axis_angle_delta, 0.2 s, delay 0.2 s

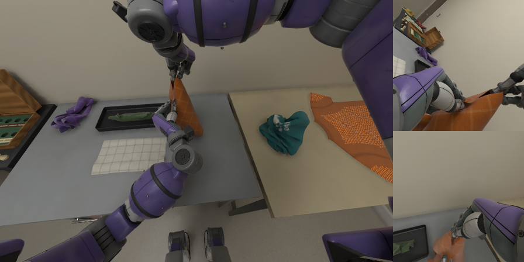R 536 30 1092, 13 23 -96, 76 -65 -6, 0, tips 17 43 126, 24 50 126, 6 48 127, -10 43 55. L 500 55 1011, 97 -26 -5, -26 -97 0, 0, tips 14 -39 125, 22 -50 126, 6 -49 126, -10 -41 58. Base. Head -5 55. Camera 143 -6 1341, 57 -5 -82, -9 -100 0

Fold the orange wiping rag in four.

right position: 0.0 -1.0 2.1; rotation: 0.72 -0.16 -0.68 0.1; gripper: 0.0; thumb: 0.2 3.3 -1.5; index: -0.6 -1.6 -0.8; middle: -0.2 -1.5 -1.0; ring: 0.0 -0.1 0.1
left position: 0.0 -1.0 2.0; thumb: 0.5 -3.2 -1.4; index: -0.3 1.6 -0.7; middle: -0.1 1.5 -0.9; ring: 0.0 -0.1 -0.2
